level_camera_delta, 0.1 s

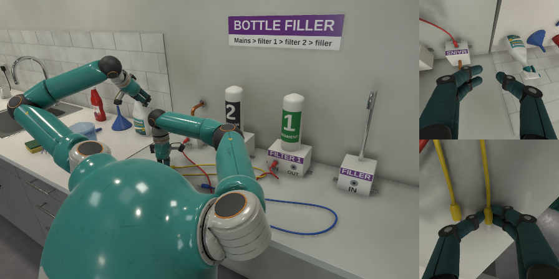R -202 612 918, 0 100 1, -1 1 -100, 10, tips 0 -15 144, 12 12 146, -12 12 146. L -296 359 1080, 16 72 68, -85 -25 47, 23, tips 0 21 146, 12 -19 147, -12 -20 147. Base. Camera 628, -3 46 89, 100 6 0

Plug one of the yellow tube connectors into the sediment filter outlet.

R500506499499500500490t500534479i500474486m500475487 L500499500500500500499t500501500i500500500m500499499 B500500500
